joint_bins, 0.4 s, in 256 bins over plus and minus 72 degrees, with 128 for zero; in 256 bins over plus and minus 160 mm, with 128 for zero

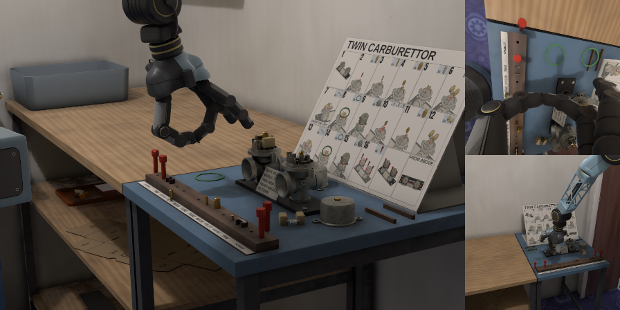R joints -48 37 -27 116 25 17 12, 663 244 902, 29 -2 -96, 95 -12 29, 0, tips 0 -12 157, 30 102 173, 0 7 160, -30 102 172. Torso joints 511. Base. Camera -172 -953 1232, 59 77 -24, 79 -62 -3

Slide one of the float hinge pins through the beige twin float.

112 141 114 137 135 75 138 0 128 130 127 128 124 130 128 125 126 128 125 130 128 128 128 128
